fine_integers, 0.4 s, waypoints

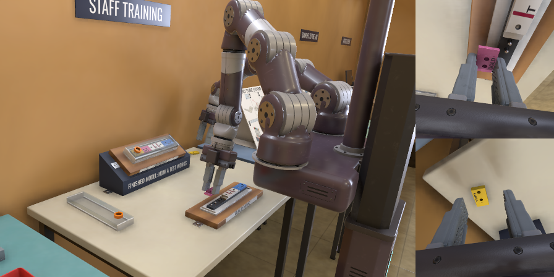R 596 -289 65, 9 30 -95, -95 30 1, 50. L 284 122 68, 0 28 -96, -100 -1 0, 24. Base. Camera -216 936 500, 52 -81 -28, -82 -56 8
59646,-28894,6525,-16973,23276,2770,4958,28357,12197,6755,-20743,20624,2926,2370,0,0,0

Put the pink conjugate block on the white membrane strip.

60577,-27501,5339,-17078,23209,2798,4958,27148,11624,6692,-20692,20584,3049,1802,10,1,-1
